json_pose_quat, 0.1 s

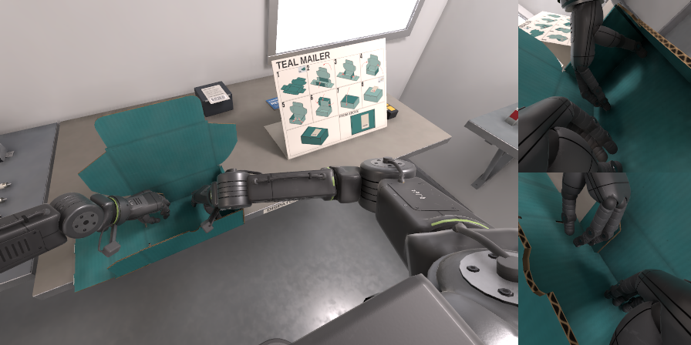R 489 -45 13, 3 2 -100, 89 46 4, 81, tips 13 -11 102, 18 89 104, 3 90 105, -11 90 103, -23 88 86. L 518 71 25, 19 -8 -98, -28 95 -14, 7, tips 13 -29 104, 18 -49 106, 3 -49 105, -10 -50 102, -23 -51 92. Base. Camera 121 -32 570, 60 -27 -75, -41 -91 0
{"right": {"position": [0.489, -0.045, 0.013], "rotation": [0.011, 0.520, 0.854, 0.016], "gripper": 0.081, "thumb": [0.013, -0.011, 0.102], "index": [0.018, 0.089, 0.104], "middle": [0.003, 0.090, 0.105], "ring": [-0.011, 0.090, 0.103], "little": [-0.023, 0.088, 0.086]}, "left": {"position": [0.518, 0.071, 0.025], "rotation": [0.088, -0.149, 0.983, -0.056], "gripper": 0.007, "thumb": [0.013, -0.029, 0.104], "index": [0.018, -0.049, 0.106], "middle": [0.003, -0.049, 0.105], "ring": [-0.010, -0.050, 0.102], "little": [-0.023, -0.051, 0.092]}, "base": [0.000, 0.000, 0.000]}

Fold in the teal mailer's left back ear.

{"right": {"position": [0.490, -0.046, 0.002], "rotation": [0.005, 0.525, 0.851, 0.008], "gripper": 0.073, "thumb": [0.017, -0.006, 0.103], "index": [0.018, 0.089, 0.105], "middle": [0.001, 0.083, 0.108], "little": [-0.023, 0.087, 0.086]}, "left": {"position": [0.509, 0.087, 0.048], "rotation": [0.066, -0.156, 0.983, -0.073], "middle": [0.003, -0.049, 0.106]}}
